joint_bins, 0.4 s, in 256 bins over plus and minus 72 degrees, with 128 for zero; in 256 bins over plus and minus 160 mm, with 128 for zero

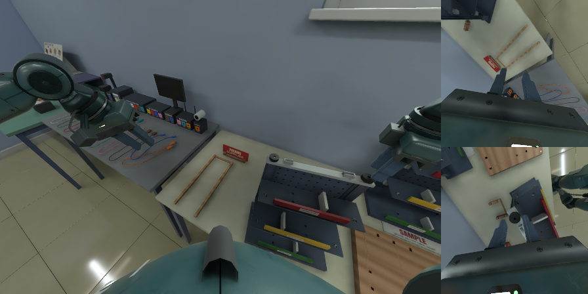R joints -30 96 44 121 100 -99 161, 342 -385 357, 2 -1 -100, -81 59 -2, 33. L joints 85 67 -68 121 97 -81 -123, 424 214 373, 25 -34 -91, -1 94 -35, 34. Torso joints 493. Base. Head 0 42. Camera 113 0 639, 74 0 -67, 0 -100 0

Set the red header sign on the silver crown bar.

123 92 144 137 108 114 121 77 128 128 128 128 128 128 128 78 128 128 128 128 128 128
